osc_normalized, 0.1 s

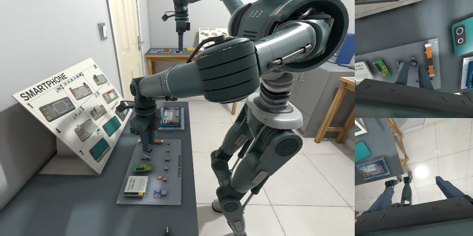R 360 -289 1132, 0 0 -100, 0 -100 0, 110. L 462 225 886, 1 0 -100, -42 -91 0, 24. Base. Camera 347 716 1280, 3 -86 -50, -100 -3 0

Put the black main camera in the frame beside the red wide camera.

[0.000, 0.000, 0.000, 0.000, 0.000, 0.000, -1.00, 0.002, 0.002, -0.004, 0.000, 0.000, 0.000, 0.56, 0.000, 0.000, 0.000]
